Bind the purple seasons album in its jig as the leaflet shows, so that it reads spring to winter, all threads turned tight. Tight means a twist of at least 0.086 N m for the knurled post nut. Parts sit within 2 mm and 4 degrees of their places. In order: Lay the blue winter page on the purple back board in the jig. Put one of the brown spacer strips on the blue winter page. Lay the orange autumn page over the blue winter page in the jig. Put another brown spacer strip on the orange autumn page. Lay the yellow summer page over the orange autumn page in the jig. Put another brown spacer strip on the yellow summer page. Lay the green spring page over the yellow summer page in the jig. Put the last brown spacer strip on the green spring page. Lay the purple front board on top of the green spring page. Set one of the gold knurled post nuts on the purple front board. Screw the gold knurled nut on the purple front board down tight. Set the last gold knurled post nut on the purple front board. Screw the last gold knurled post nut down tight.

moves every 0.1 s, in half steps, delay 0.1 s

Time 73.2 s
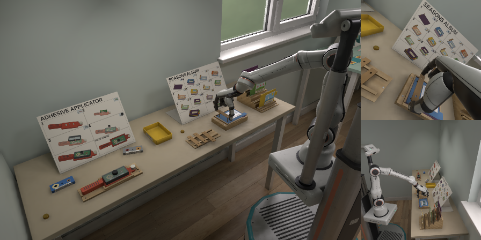C533 R555713591500600502442498581070t523505676i521627678m509564589r485560579l469560572e655602514

R502498500500500502500
hold
hold
hold
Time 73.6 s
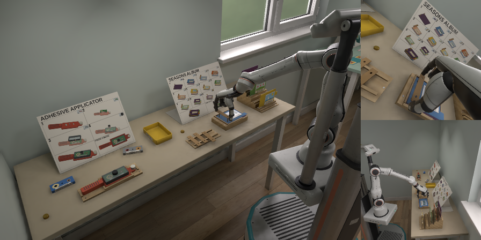C533 R555713592499600502442498581070t522505677i521627678m509564589r485560579l469560572e655602514

hold
hold
R504498501
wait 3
R502500499
R502502499500500498500
R500502498
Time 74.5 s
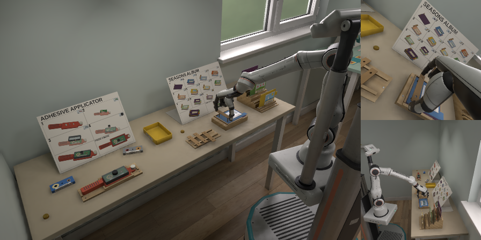C533 R555713592499600502442498581070t522505677i521627678m509564589r485560579l469560572e655602514

R500504500
R502504500
R504504501
R502502500
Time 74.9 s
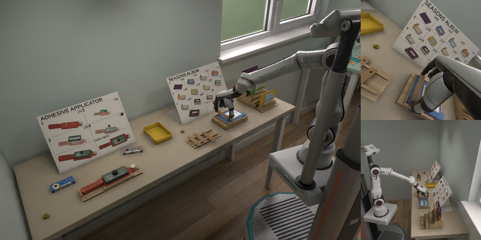C533 R555714592500600502442498581070t522505677i521627678m509564589r485560579l469560572e654602515

R502502500
hold
hold
R502498499
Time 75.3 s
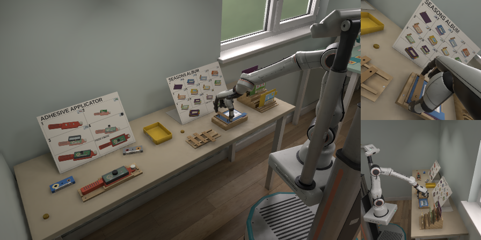C533 R555715592500600502442498581070t522505677i521627678m509564589r485560579l469560572e654602515

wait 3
R502504500
R502508500
R502512500
R502510500t500506500i500494501
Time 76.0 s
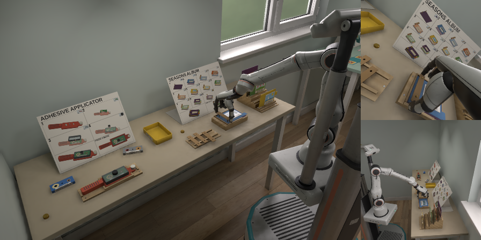C533 R555716592500600502442498581070t522505677i521627678m509564589r485560579l469560572e653602515

Rt500502500i500498500
Rt500499500i500501500
R502498499t500499500i500501500
Rt500498500i500502500
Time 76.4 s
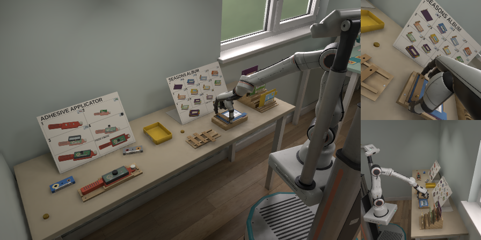C533 R555717592500600502442498581072t522503677i521628678m509564589r485560579l469560572e653602515

Rt500498500i500502500
Rt500494500i500506500m500499503r500499502l500499502
Rt500495500m500499508r501496504
Rt499498500m500497511r500498508l501497507
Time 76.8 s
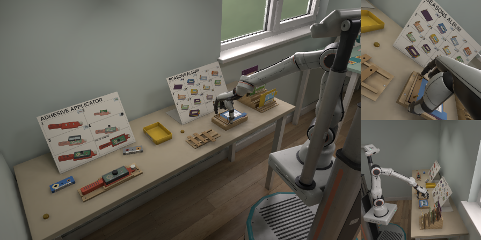C533 R555717591500600502442498581078t522499677i521633678m509563591r486560581l469559573e653602515

Rm500498510r500499506l501498504
R502496500m500500508r500500504l501498508
R503484503r500500503
R509468506498500501500t500502500i500496500m500501503r500500506l501499506
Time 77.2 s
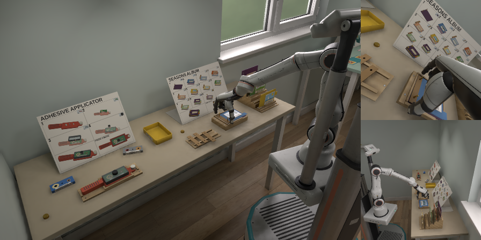C533 R555717592500600502442498581079t521498677i521635678m509561603r486557588l469556581e653602515

R521452517497500505500t500508500i500490500
R536444531496502509500t500512500i500487500r500500504
R551438545493502513500t500511500i500487500
R559434553492502515500t500511500i500487500
